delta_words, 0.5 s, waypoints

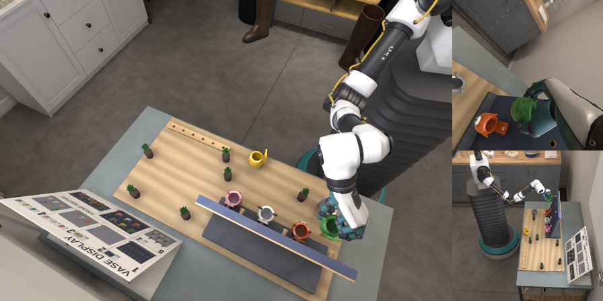R 265 668 172, -27 93 -24, 78 7 -62, 47, tips 16 15 124, 24 77 125, 7 76 125, -10 42 56, -22 42 51. Base. Camera 914, -1 86 50, 100 1 0

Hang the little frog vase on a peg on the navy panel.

R right 2 up 3 near 16 cw 3 close 15t501513498i500493499m500494499r500500500l501499501 B500500500
